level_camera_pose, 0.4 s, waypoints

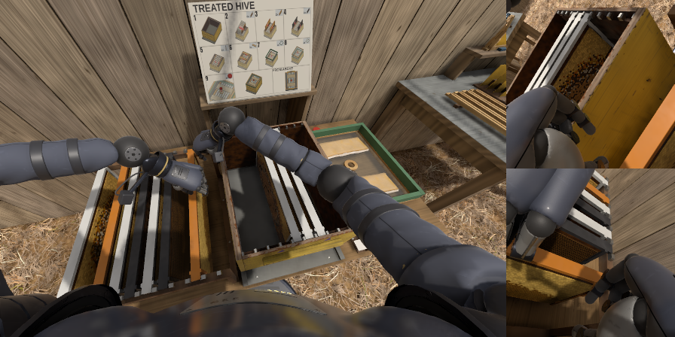R -157 514 412, 2 99 14, -99 0 15, 15, tips 15 25 125, 15 68 126, 6 43 74, -10 40 66, -22 39 60. L -178 515 274, 2 99 14, -99 0 15, 16, tips 15 -25 124, 15 -69 125, 6 -43 74, -10 -40 66, -21 -39 60. Base. Head 0 54. Camera 806, 0 81 58, 100 0 0
R461628353502599514401500515015t500500500i500500500m500500500r500500500l500500500 L455629318502599514401500515016t500500500i500500500m500500500r500500500l500500500 B500500500 E500500

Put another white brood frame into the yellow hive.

Rm500501500r500500499 Lt500499500i500501500r500500499 B500500560
